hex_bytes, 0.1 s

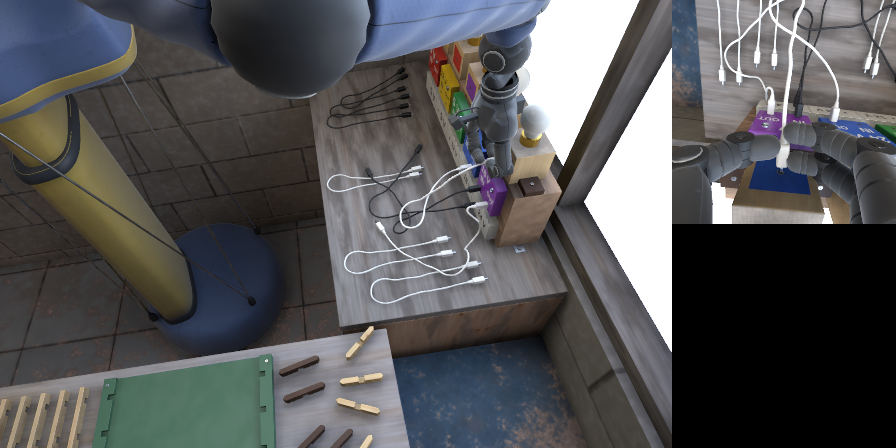R 241 688 625, 8 100 1, -18 0 98, 4, tips 0 -15 158, 15 8 160, -15 14 160. Camera 1683, -8 81 58, 100 10 0

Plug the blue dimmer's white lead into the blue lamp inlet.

7E4800801800800800FFF800800800800800800800800800
